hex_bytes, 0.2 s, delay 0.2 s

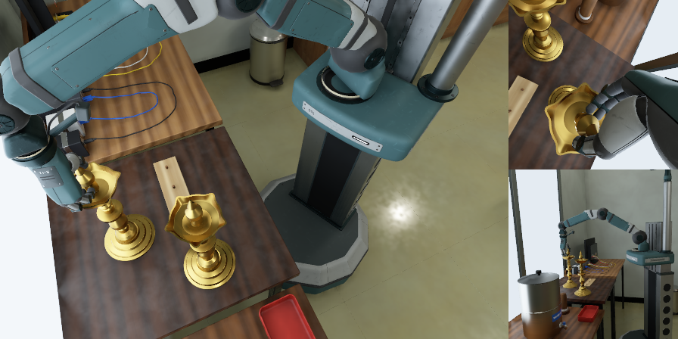R -325 554 347, -10 80 59, 13 60 -79, 37, tips 15 21 124, 21 73 126, 4 73 126. Base. Camera 855, 1 83 56, 100 -1 0

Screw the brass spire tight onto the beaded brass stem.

80E7FA80680B4D23AC9D9800800800800800800800800800800800800
